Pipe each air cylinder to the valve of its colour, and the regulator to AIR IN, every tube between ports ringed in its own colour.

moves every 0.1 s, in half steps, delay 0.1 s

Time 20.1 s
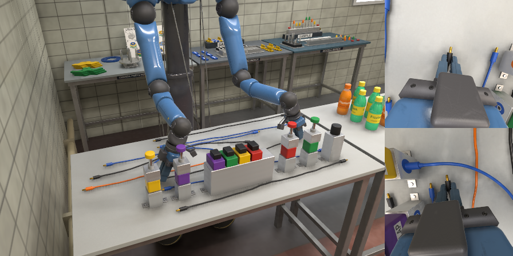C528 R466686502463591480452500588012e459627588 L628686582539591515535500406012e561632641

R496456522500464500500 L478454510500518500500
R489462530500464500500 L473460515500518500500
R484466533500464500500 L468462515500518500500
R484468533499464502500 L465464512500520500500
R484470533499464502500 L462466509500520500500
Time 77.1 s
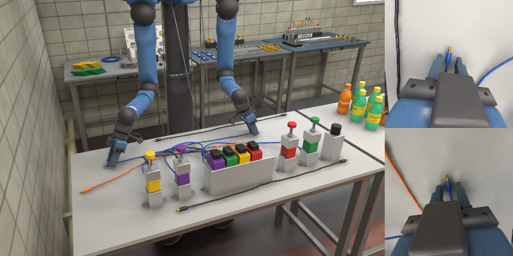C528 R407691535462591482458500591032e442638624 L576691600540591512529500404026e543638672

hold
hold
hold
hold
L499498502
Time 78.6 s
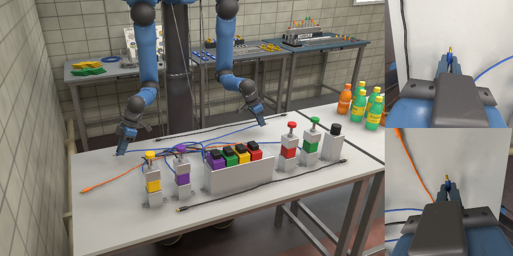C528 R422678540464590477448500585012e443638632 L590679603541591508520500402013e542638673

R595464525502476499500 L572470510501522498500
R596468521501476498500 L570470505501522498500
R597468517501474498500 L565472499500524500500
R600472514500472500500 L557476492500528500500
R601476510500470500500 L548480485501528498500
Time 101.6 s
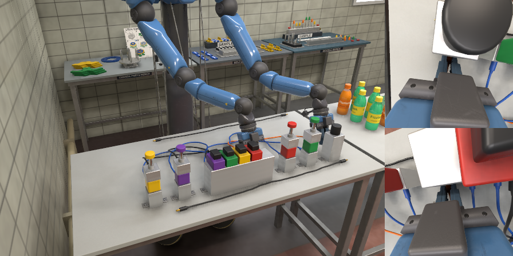C528 R564682521523591466407510465013e491614590 L646681552513592462406499465012e583620629

R507498483 L507502485
R504498495 L504502495
R500498500 L500502500
R499498502 L499502504
R499496502
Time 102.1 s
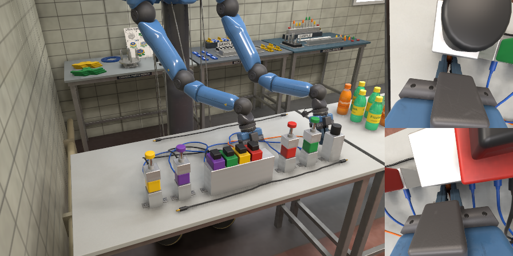C528 R564682521524590464407511465013e488617592 L646681552515591460406500465012e580623631

hold
hold
R499498502500500500500 B500500500
hold
hold
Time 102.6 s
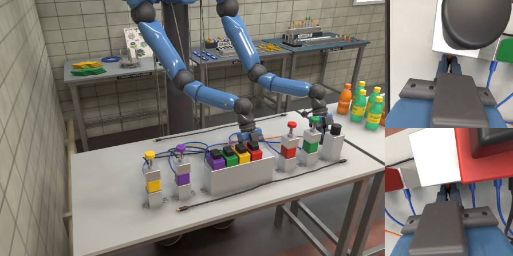C528 R564682521524590464407511465013e488617592 L646681552515590460406500465012e580623632

hold
R499498502500500500521 L498502501500500500522
hold
hold
hold
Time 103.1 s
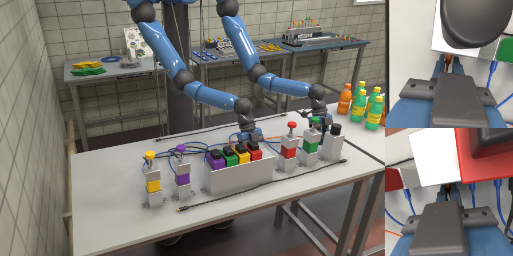C528 R564682521524590464407511465013e488617593 L646682552515590460406500465034e580623632

hold
hold
R497494503 L499492504
R494480513498502499500 L495478515500498500500
R484464526498508499500 L493468531501490498500
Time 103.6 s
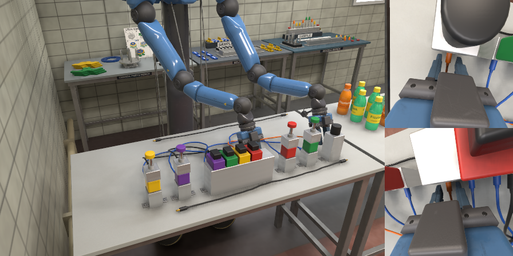C528 R563680523524590463407511466034e487619594 L645680554515590460407500464034e579624633

R464450537498520499500 L489464549501478498500
R443448543496532499500 L488466561501468498500
R425458546496536499500 L485480569503466497500
R415472547496536499500 L486494573503466497500
R409484546496538499500 L488498576503464497500
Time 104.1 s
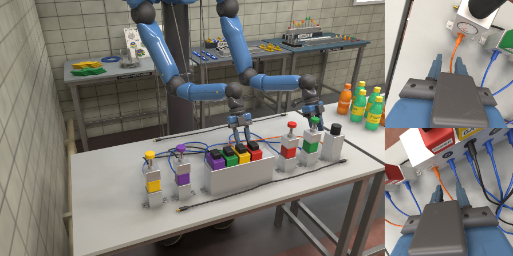C528 R547668535514588455401512492034e475630607 L642673571528590467420503440034e568632644

R409492546496538499500 L487498578503464497500
R408498547498538499500 L487500578502464499500
R406500549498538499500 L486500579502464499500
R406502549500536500500 L486498579505464497500
R405504551500536500500 L484498579505464497500
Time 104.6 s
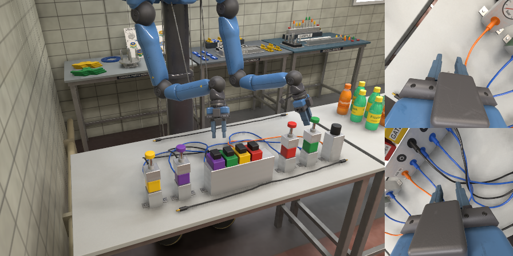C528 R521667548499587451404513526034e458637620 L639673593539590481446506416034e557637655

R405506551500538500500 L484500579504464499500
R405508551502538501500 L486500581504464499500
R405508551502538501500 L486498581504462499500
R405510551502538501500 L484498579504462499500
R407508553502536501500 L484498579504464499500
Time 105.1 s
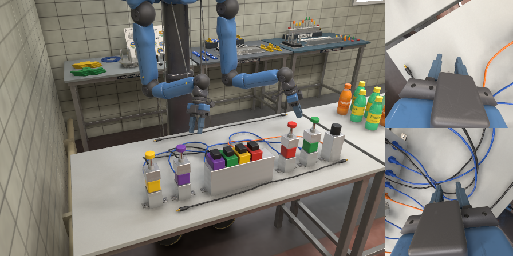C528 R495669562483588456420514558034e441638631 L634672615543590499478510403034e548638664

R407506553504536499500 L482498580504464499500
R407506553504536499500 L482498580504464499500
R409508552504536501500 L483498578504464499500
R408508554506538502500 L482498580504464501500
R411510552506536502500 L481502578504464501500
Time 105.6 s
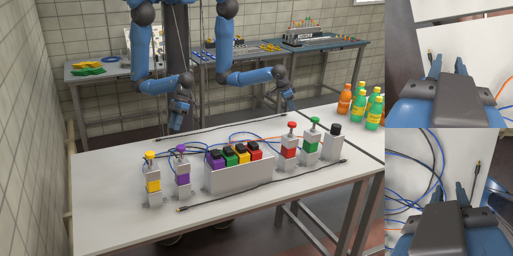C528 R470670578470590468445511583034e425635643 L630672637540590517513513402034e541638669

R414518549504534501500 L482512574504464501500
R431526542504530501500 L486520561504468501500
R463532524502520501500 L492528533504480501500
R488530507502510501500 L497530511502490501500
R498516499
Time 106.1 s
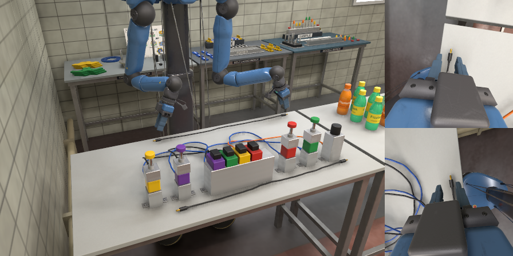C528 R455678587463590478465509593034e417632653 L626678651534590528536515408034e537638671

R502504499500500500500
L500500500
hold
R498506501500500500494 L498506499500500500494
R498528499 L499526498500502500500
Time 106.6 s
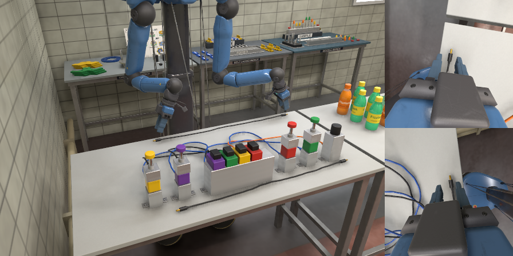C528 R455679587463590478465509593034e417631653 L626679650534590528536515408034e537638671

R500542500500500500492 L499540498500504500492
R500540500 L499538498
R500536500 L501534498
R500532500 L500532500
R500524500 L499524502
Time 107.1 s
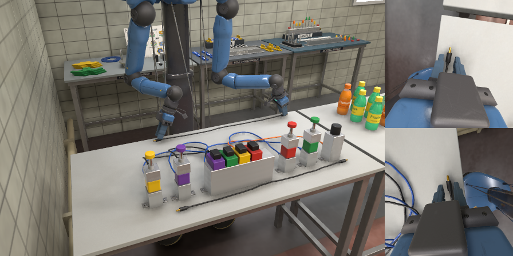C528 R455689586463590478465509593026e417631653 L626689650535590528534515407026e536638672

L499512502
L500502500
hold
R500500500500500500474 L500500500500500500474
hold
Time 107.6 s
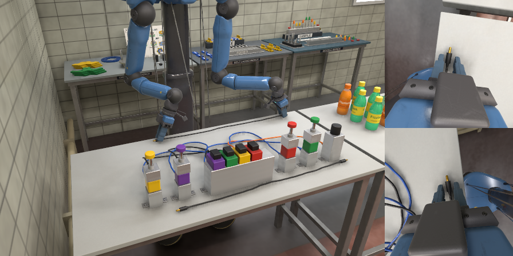C528 R455691586463590478465509593026e417631653 L626691650535590528534515407026e535638672

hold
hold
hold
hold
hold
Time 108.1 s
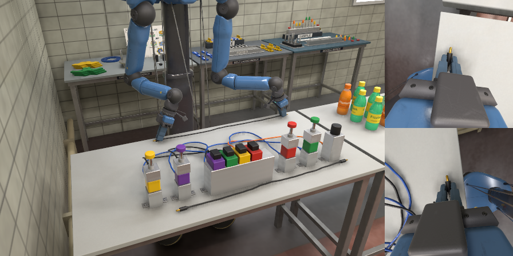C528 R455691586463590478465509593013e417631653 L626691650535590528534515407013e535638672

hold
R502482499498500499500 L501482498
R504460495496500499500 L502464494
R505442489492498498500 L503444489500502500500
R510430482492496498500 L508430481
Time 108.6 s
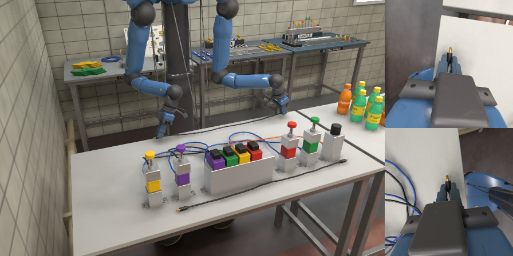C528 R456683585464590475465512593013e417631653 L626683649535590527534515407013e536638671

R515430463492492498500 L515428463500506500500
R524436442494488498500 L521434444498512499500
R530446428496484499500 L526442427498514499500
R535454419498482499500 L529448417496516499500
R538458415498478499500 L529452413496520499500
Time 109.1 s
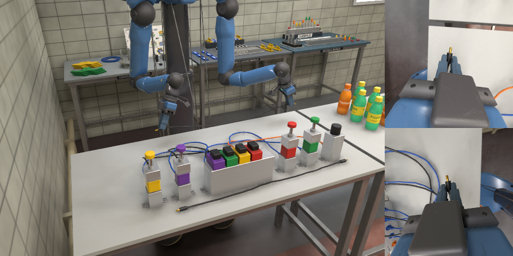C528 R462666569470589467454517587013e429636646 L632666632538590522524513404013e548638664

R541460418498474499500 L523454411496524501500
R548466425500470500500 L515458410494528500500
R554472431502466501500 L508464412494532500500
R558480440501464502500 L500472418494536500500
R559488451501464502500 L493480425494536500500
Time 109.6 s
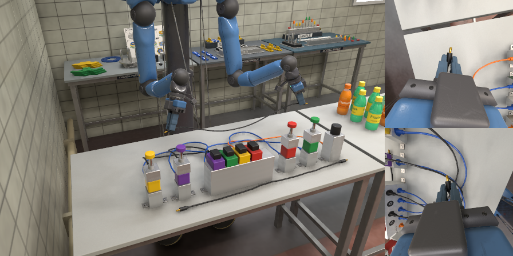C528 R476658549480590460430515570013e443638630 L635655608542591506496509400013e558636654

R558494461503464503500 L487486433494534500500
R556496467503466505500 L483488438496534501500
R557498469503466505500 L482490442496536501500
R557500469503464505500 L482492442496536501500
R555500469503464505500 L482494442496534501500
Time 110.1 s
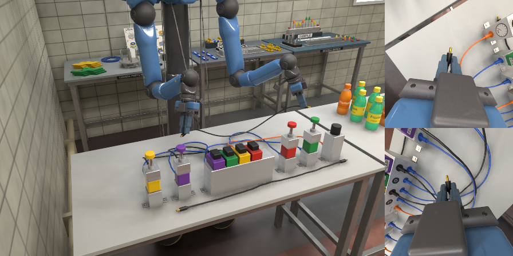C528 R492657538490590458410510543013e452637619 L631652590541591488463505407013e559635650

R555500471503466505500 L480494442495534503500
R553502470503466505500 L478494443495534503500
R550504471501466504500 L478496443497536503500
R548506473501466504500 L477496445498536501500
R545508474501466504500 L474498448498536501500
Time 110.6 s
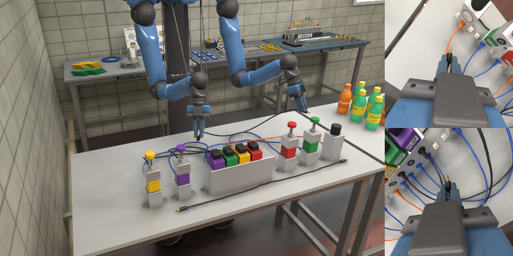C528 R507659530499591458401504511013e459635611 L625651574532591473434501425013e561634646

R543510475499466502500 L472500448498536501500
R540512477499466502500 L473502450499534502500
R537514476499468502500 L472504454499534502500
R534516477499468502500 L470506453500536500500
R535520475499468502500 L473510450500534500500
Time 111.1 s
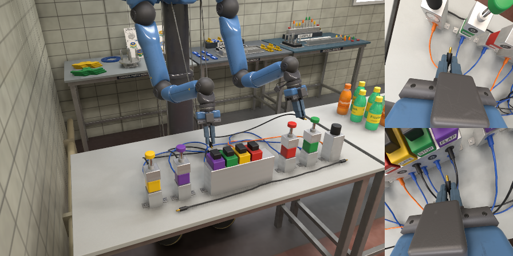C528 R518662523510591459402501479013e463633606 L617652560520591463413500452013e563632641

R533524472499472502500 L479514452500530500500
R526526470499482502500 L492518458498518499500
R517522472 L504522468498506499500
R509518478 L507518477499502502500
R505512485 L505512485
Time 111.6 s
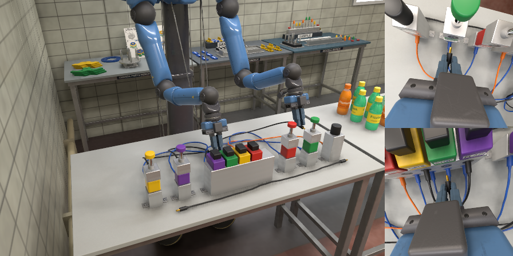C528 R524669515514591461406500465013e467630600 L615657550514591461406500465013e565630636

R502506492 L502506492
hold
hold
hold
R502498494 L502498494
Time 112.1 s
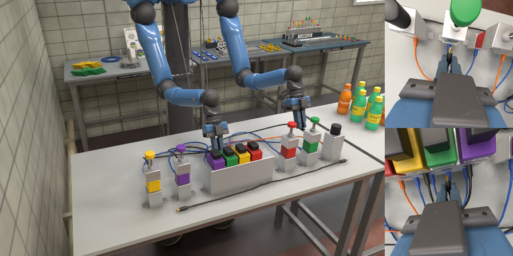C528 R524670514514591460406500465013e467630599 L615658549514591460406499465013e565630635

R504498487 L504498487
R505500483 L505498483
R505500483 L505500483
R507498483 L507500483
R506500487 L506498487
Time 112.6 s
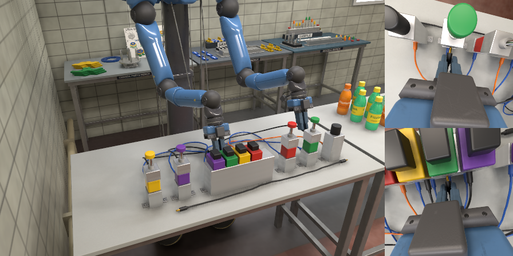C528 R526670510514591461406500466013e469628596 L617658544514591461406499465013e567628632

R503498490 L504498493
hold
hold
R506498487 L505498489
R508498481 L507498483
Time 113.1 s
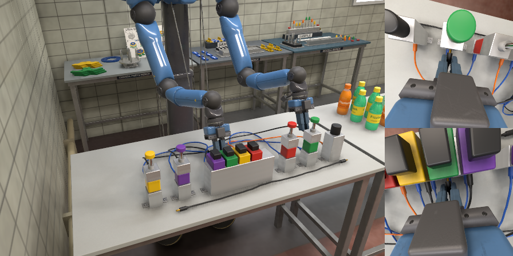C528 R526670509514591461406500466013e470627595 L617658543514591461406499465013e568627631

R509498478 L508498480
R511500472 L510500474
R514500467 L513500471497500497500
R514500467 L514500469
R513498471 L513500472
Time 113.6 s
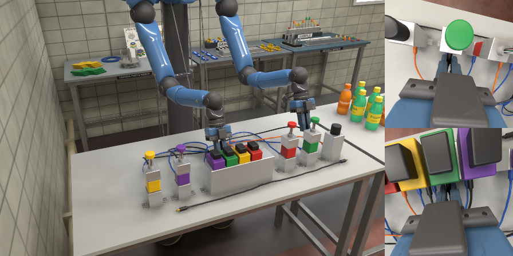C528 R527670507513592463406499466013e472625591 L618658542514592463406500465013e569625627

hold
L511500476
hold
R511498476 L511500478
R507498485 L506500487
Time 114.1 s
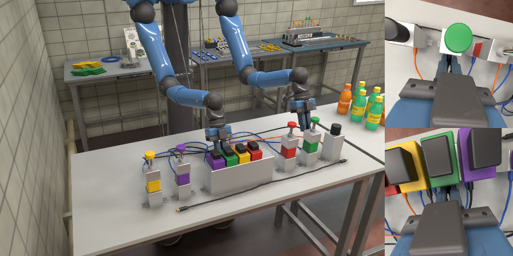C528 R527670507513592463406499466013e472624591 L618658541514592463406500465013e569625627

R504498495 L503500497
R502498501 L501500502
R499498504 L498500506
hold
hold
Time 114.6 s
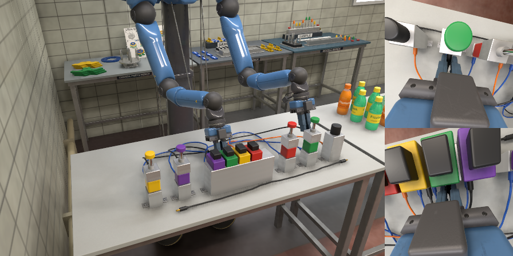C528 R527670507514591461406500465013e470626593 L618658541515591460406500465013e568627629

hold
hold
R499498504500500500521 L498500506500500500521
hold
hold
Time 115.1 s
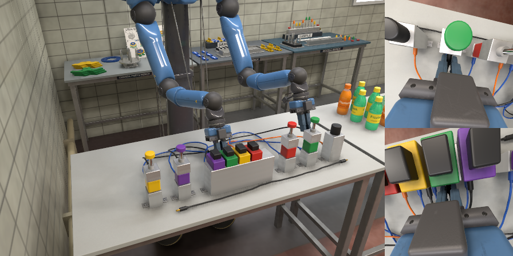C528 R527670507514591461406500465019e470626594 L618658541515590460406500465013e568627630

hold
hold
R500500500
R499492504 L499492504
R494478513499502498500 L497478511499498502500
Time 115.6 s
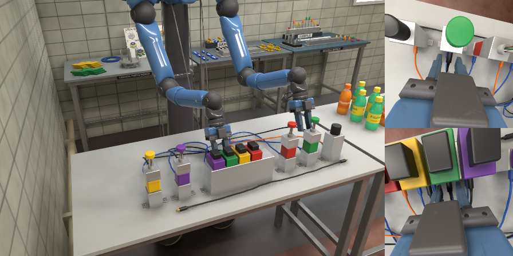C528 R527669508514591460406500465034e470627594 L618657543515591460406500465034e568627631

R489462522494508494500 L491464522498490501500
R483446528489520488500 L486456531496482501500
R476438530486528485500 L481458536493478502500
R470440529486528485500 L479466535493476502500
R465446527486528483500 L477474535495478503500
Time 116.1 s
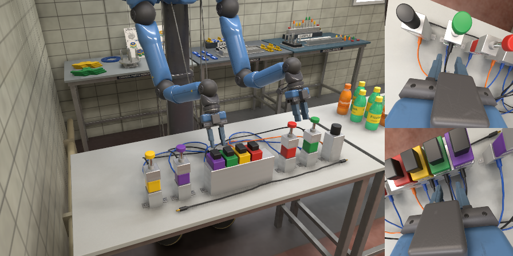C528 R521655515515584449402507483034e464632603 L614647551520589459413496450034e564630636

R460452528488530484500 L475478534495478503500
R457458531488530484500 L469482539493476502500
R454464536488530484500 L468486545493474502500
R448472541490530484500 L466488550493472504500
R445478544493530483500 L463490554493472504500
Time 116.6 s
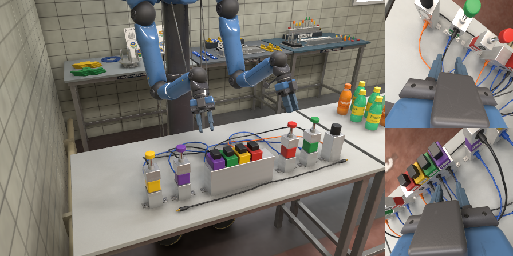C528 R509644524511576436403523510034e455636616 L606642562528587459428490431034e556635645

R442484547493530483500 L460492557493470504500
R439490550494532486500 L457496558492468506500
R434496553498532487500 L455498559494468506500
R431500554500532485500 L456502564494466505500
R431506556503532489500 L454504568496464505500
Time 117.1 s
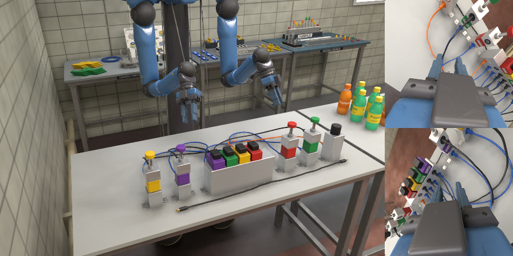C528 R491642539502572430415538536034e442638631 L594641579536585462453482414034e547638661

R430508558507530492500 L452508569496464505500
R430512558508530494500 L453512567498466506500
R430516560512530495500 L452516569498466506500
R431520561516530496500 L454522568500464506500
R432524559519530499500 L457532566502464507500
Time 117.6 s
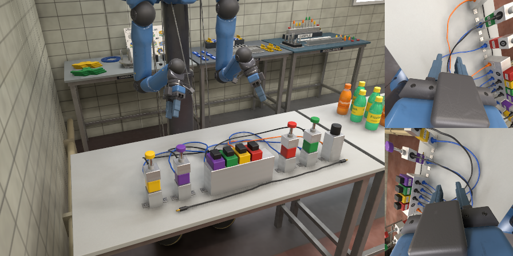C528 R472645556488578439432538563034e430636643 L581645598543587474485478403034e541637679

R437528556520528502500 L458540563505464506500
R444530554520526504500 L462550557505464506500
R449532549520526504500 L465558552507466504500
R457532545519524506500 L469562547509466505500
R463536541519522506500 L473566540509464505500
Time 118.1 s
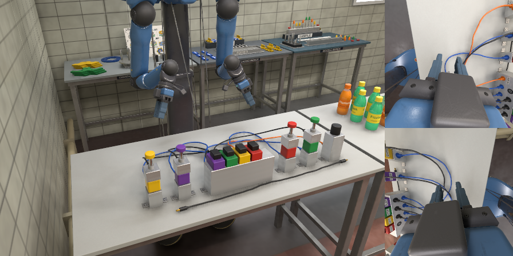C528 R457654571473587460450523583034e425634650 L570659614545589494519484403034e544635693

R468542536519522506500 L477570535507464504500
R477542527515520505500 L484564526507472504500
R490538514511512503500 L492550514506482502500
R496528505506506502500 L497530503502492501500
L498512499
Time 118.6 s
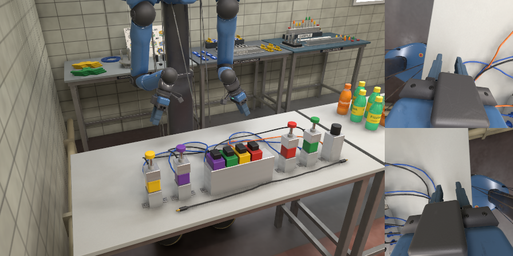C528 R452664577464590475462510592034e426634652 L567674620543590509541489409034e545634694

L500502500
hold
hold
B503500500
B509499500
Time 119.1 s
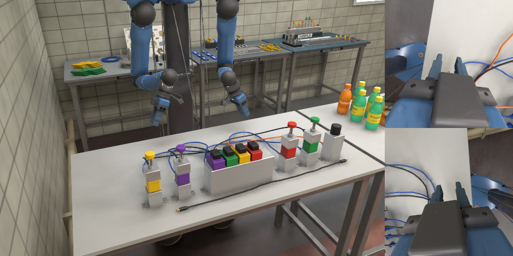C528 R452664577465590475462511592034e426634652 L567675620543590508540489409034e545634694

B519497499
R502502494 B527496499
L500502492502498501500 B533495499
B536495499
B535495499
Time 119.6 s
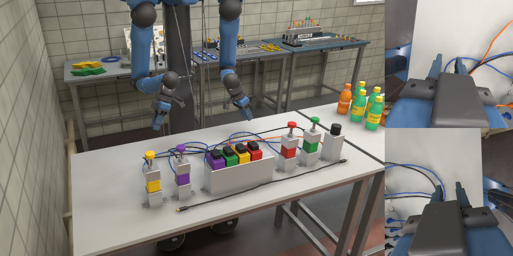C528 R455664561464590475462511592034e429634637 L570675604542590509541490409034e549634678

B530496499
B523497499
B515498499
hold
hold
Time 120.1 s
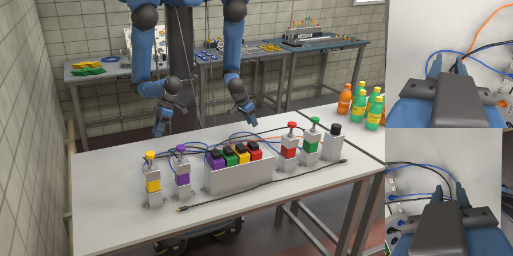C528 R457665550464590476463510592034e431634626 L572675592542590509541490409034e551634667

hold
hold
hold
hold
R500486494496500499500 L504482493497500497500 B500500500
